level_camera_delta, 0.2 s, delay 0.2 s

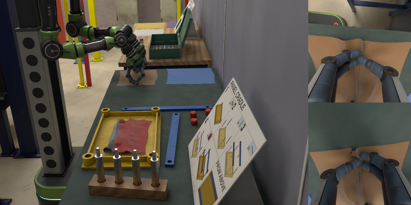R -126 654 1784, -1 100 0, -100 -1 4, 0, tips 0 -6 141, 12 8 144, -12 8 144. L -116 653 1974, -1 100 1, 100 1 -4, 0, tips 0 4 141, 12 -7 144, -12 -8 144. Base. Camera 668, -2 40 92, 100 4 0

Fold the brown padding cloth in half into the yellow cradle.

R501502500t500516491i500486494m500485494 L500503500500500500500t500485493i500515494m500515494 B500500500
